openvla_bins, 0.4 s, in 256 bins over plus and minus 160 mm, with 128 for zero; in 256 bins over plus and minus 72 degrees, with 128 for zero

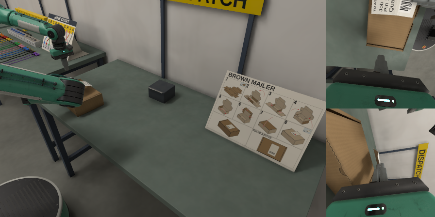R -494 -127 1217, 70 -32 64, 9 -85 -52, 0. L -562 -235 1321, 2 81 59, -72 42 -56, 0. Base. Camera 758, -1 -81 -59

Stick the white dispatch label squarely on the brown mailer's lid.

124 128 127 127 129 128 0 128 128 128 128 128 128 1 128 128 128
